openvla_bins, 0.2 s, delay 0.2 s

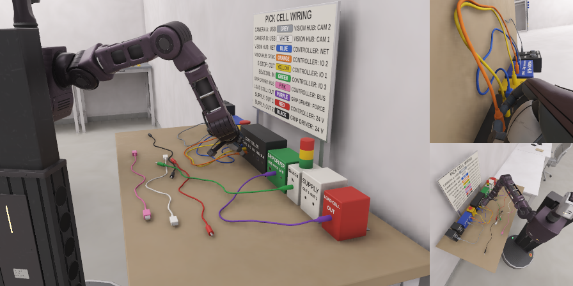R 89 35 1153, 62 63 47, -32 -35 88, 3, tips 15 26 90, 16 46 91, 6 38 53, -9 36 47, -18 35 43. Base. Camera 417, -2 -95 -30

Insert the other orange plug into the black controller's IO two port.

130 128 128 128 128 128 0 128 132 126 128 125 126 128 128 128 128 128 128 128 128 128 128 128 128
